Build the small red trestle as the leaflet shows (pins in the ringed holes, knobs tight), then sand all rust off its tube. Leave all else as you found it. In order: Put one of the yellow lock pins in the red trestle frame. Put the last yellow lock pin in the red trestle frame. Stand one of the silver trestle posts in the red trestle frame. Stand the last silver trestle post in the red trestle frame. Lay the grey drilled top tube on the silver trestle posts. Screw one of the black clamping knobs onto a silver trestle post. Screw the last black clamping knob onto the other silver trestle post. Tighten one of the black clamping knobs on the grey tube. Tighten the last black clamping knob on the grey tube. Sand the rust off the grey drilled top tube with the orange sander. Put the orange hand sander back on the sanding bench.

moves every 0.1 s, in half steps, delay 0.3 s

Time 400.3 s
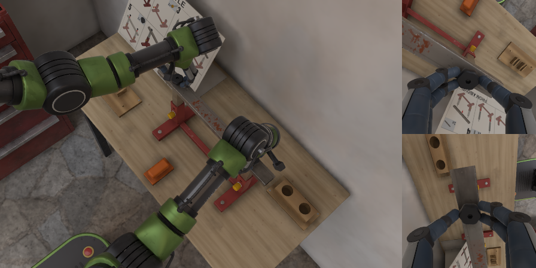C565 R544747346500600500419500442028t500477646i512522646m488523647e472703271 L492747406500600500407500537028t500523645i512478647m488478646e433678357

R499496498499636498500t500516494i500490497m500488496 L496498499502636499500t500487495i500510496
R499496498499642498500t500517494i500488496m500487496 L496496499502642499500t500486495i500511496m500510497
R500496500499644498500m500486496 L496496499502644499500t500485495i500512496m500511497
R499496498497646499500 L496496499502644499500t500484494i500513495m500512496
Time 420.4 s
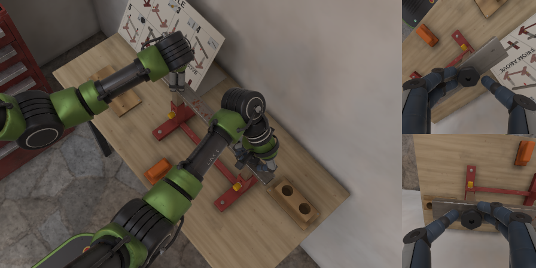C565 R543748343499600499422499562040t500472644i512527646m488532647e477693285 L493747406501600500508500600041t500529645i512471647m488472646e416698346

hold
R502476506501502497500t500494500i500505500m500505500 L491480499501506502500t500504500i500496500m500496500
R502454512t500486500i500513500m500513500 L482458498501508502500
R482426517t500480500i500520500m500520500 L465432497501506502500
R453416516502498499500 L444416498500500500500
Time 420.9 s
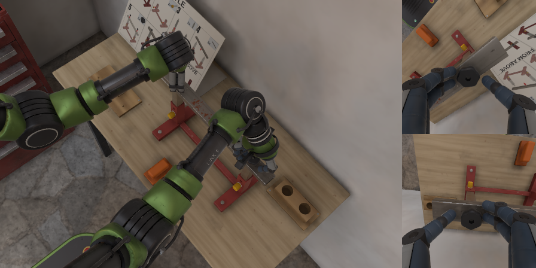C565 R543747343499600499422499562042t500470645i512529647m488529647e477692285 L493747406501600500508500600042t500530645i512471647m488471647e416698346

R415426519502482499500 L415424498500496500500
R391450521502464499500 L385442497498494501500
R374472522504442501500 L363462496498494501500
R371486523504428501500 L355476497
